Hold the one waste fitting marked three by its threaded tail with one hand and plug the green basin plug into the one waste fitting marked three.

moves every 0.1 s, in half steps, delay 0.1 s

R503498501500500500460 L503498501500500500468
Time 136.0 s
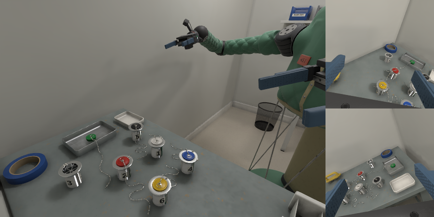C527 R515528472428520433436519574110e623549609 L542525306404527507508500600110e687565236

R495502496502502499460 L495500503501502502500
R486508487501504497460 L483506507500506504500
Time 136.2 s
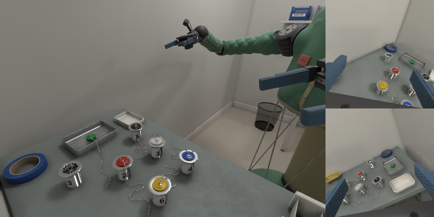C527 R515528472428520433436519575098e623549609 L542525306404527507508500600094e687565236

R467520470504508495471 L459516513500512509500
R450534455507512492500 L435528520501516511500
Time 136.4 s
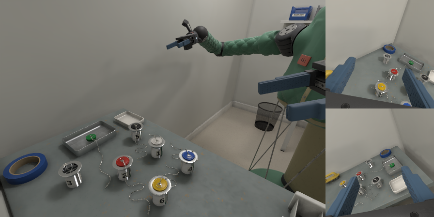C527 R513529470427521435438520576070e620551608 L539526307404525510510501599078e687564236

R437542443509514491500 L420538524502520515500
R432544439510516490500 L414540527502524517500e453446485
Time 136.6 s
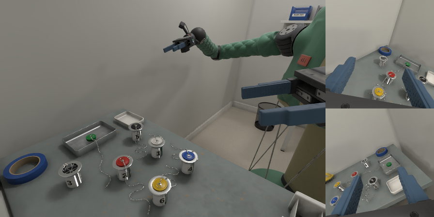C527 R507534465425526439442520579058e612557602 L531530309404521516516501599078e684561235

R441538443509516491500 L423536526502522517500e451430481
R455528456507512492500 L443526520502518512500e454440487
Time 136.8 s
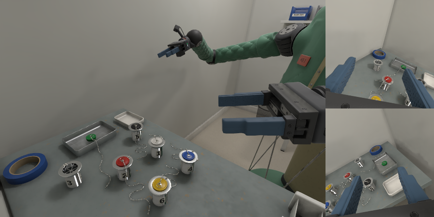C527 R499539458423531444447519583058e602563594 L522535312404515524525501597078e680557233

R466524468505510493500 L457520517500516509500e458470494
R469518473504510495500 L463516516500514509500e456508504
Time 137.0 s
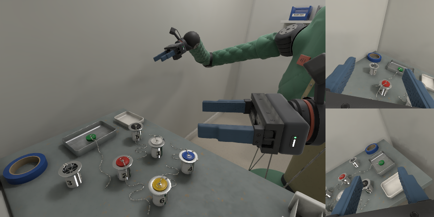C527 R494542454422534448451518585058e594567587 L516538314405511530530501595078e675550232

R467520470504508495500 L460518515500512509500
R459528463506510494500 L450524516501514511500
